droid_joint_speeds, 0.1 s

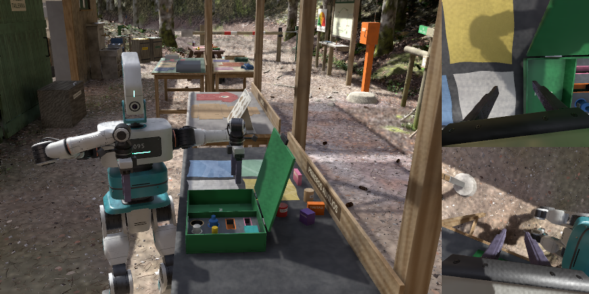R joints 107 28 -80 103 -71 104 -12, 397 -90 196, 0 0 -100, -100 0 0, 51. L joints 116 110 -87 133 -77 115 -73, 223 440 132, 0 0 -100, 99 -16 0, 94. Torso joints 271. Base. Camera 1885 -218 903, -89 31 -33, 33 94 1

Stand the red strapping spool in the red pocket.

[-0.01, 0.00, -0.01, 0.00, -0.01, -0.01, 0.00, 0.60, -0.63, 0.73, 0.48, -0.10, -0.13, -0.20, -0.37, 0.29, 0.006, 0.000, 0.000, 0.00]
